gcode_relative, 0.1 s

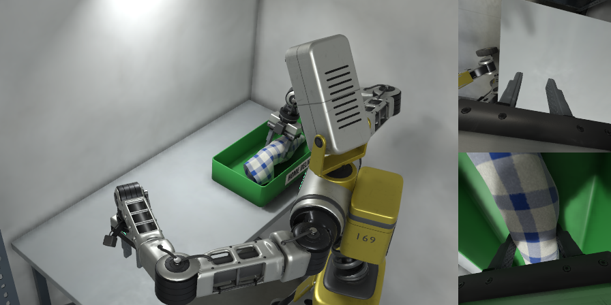R 281 -467 66, 17 19 -97, -94 34 -10, 61. L 482 215 133, 0 0 -100, 92 -39 0, 40. Base. Camera -32 1127 1262, 23 -76 -60, -94 -32 5

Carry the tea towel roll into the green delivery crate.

T1 G91 G1 X-10.1 Y3.4 Z-7.6 A1.6 B0.6 C0.1 S51.0
